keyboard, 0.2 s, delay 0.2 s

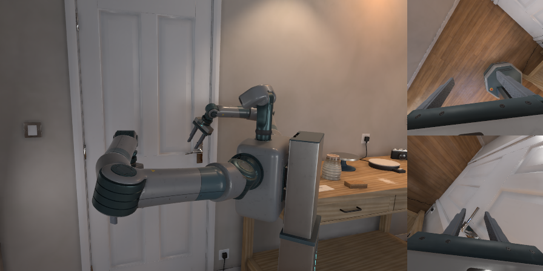R -59 381 1752, -44 84 32, -67 -54 51, 56. L -259 458 945, 0 100 0, 45 0 89, 128. Camera 1476, 0 18 98, 100 -2 0

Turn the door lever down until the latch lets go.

R> d3 f8 w9 k2 e9 j2 L> d8 f13 s31
